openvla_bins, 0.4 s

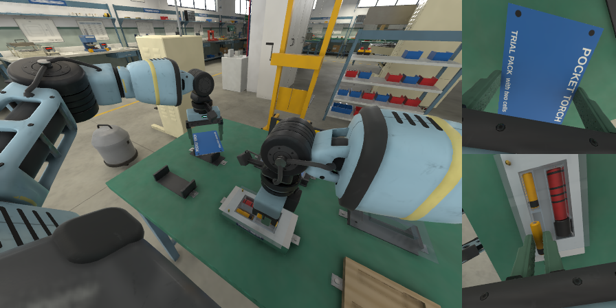R 88 149 368, 0 78 63, 52 -53 66, 13. L -96 -59 606, 0 77 63, -97 17 -20, 101. Base. Camera 1270, 0 -77 -63

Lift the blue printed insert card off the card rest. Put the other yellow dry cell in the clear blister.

127 131 132 128 128 128 23 128 128 128 128 106 110 226 128 128 128
